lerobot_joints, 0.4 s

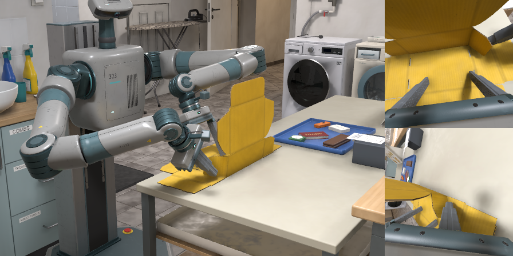R joints 65 49 -58 101 103 -69 42, 627 -157 29, 8 70 -71, 7 -72 -70, 0. L joints 97 12 -97 122 -113 91 -69, 535 -27 19, 46 -1 -89, -1 -100 0, 128. Torso joints 533. Base. Camera 1411 -1330 570, -57 78 -28, 81 59 0
{"right_j1.pos": 64.7, "right_j2.pos": 49.2, "right_j3.pos": -57.7, "right_j4.pos": 100.7, "right_j5.pos": 103.4, "right_j6.pos": -69.4, "right_j7.pos": 41.6, "right_grip.pos": 0, "left_j1.pos": 97.3, "left_j2.pos": 12.5, "left_j3.pos": -97.5, "left_j4.pos": 122.4, "left_j5.pos": -113.3, "left_j6.pos": 90.6, "left_j7.pos": -69.5, "left_grip.pos": 100, "t1.pos": 533.0, "forward.pos": 0.0, "left.pos": 0.0, "turn_left.pos": 0.0}

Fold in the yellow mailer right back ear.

{"right_j1.pos": 71.6, "right_j2.pos": 41.5, "right_j3.pos": -65.6, "right_j4.pos": 109.8, "right_j5.pos": 82.6, "right_j6.pos": -69.5, "right_j7.pos": 59.5, "right_grip.pos": 0, "left_j1.pos": 96.5, "left_j2.pos": 12.4, "left_j3.pos": -98.1, "left_j4.pos": 121.6, "left_j5.pos": -113.6, "left_j6.pos": 90.0, "left_j7.pos": -69.6, "left_grip.pos": 100, "t1.pos": 531.2, "forward.pos": -0.2, "left.pos": 0.0, "turn_left.pos": 0.0}
